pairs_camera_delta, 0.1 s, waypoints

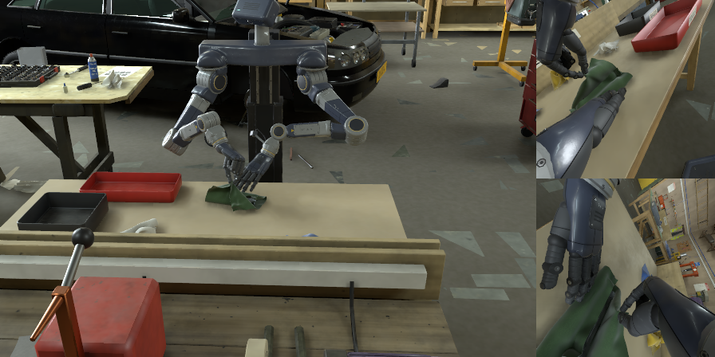R -132 8 1937, -11 99 3, 96 12 -27, 0, tips 15 40 123, 16 54 124, 7 45 63, -11 43 56, -22 42 51. L -66 25 2110, -13 85 52, 61 -34 71, 30, tips 55 -104 75, 27 -143 97, 4 -153 102, -18 -145 97, -39 -123 85. Base. Camera 1744, -1 -90 -43

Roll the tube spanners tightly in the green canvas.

R: position x=+0 y=+0 z=-1 thumb thumb_x=+3 thumb_y=+23 thumb_z=-10 index index_x=+5 index_y=-23 index_z=-12 middle middle_x=+0 middle_y=-1 middle_z=+1 ring ring_x=+1 ring_y=-1 ring_z=+1 little little_x=+0 little_y=+0 little_z=+0 | L: position x=-1 y=+0 z=-4 rotation rx=-0.2 ry=+0.3 rz=-0.1 grip=+1 thumb thumb_x=+0 thumb_y=+0 thumb_z=+0 middle middle_x=+0 middle_y=+0 middle_z=+0 ring ring_x=+0 ring_y=-1 ring_z=+0 little little_x=+0 little_y=+0 little_z=+0 | base forward=+0 left=+0 turn_left=+0.0
